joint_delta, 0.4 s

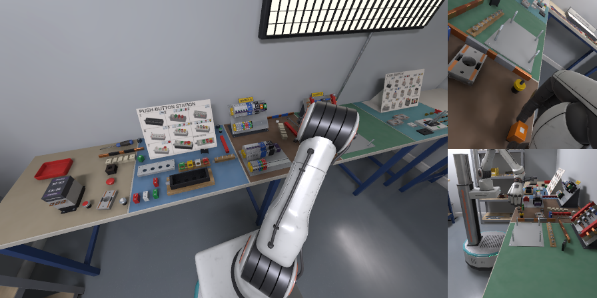R joints 49 36 92 -61 43 76, 448 -579 887, 1 0 -100, -16 -99 0, 18, tips 21 39 177, 24 94 178, 7 62 106, -14 57 94, -30 55 85. Torso joints 518. Base. Head -19 45. Camera 18 128 1588, 67 -23 -71, -32 -95 0

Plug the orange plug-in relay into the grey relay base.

R500499501499500502494t500505500i500498500m499500500r500500500l500500500 B500500500 E501500
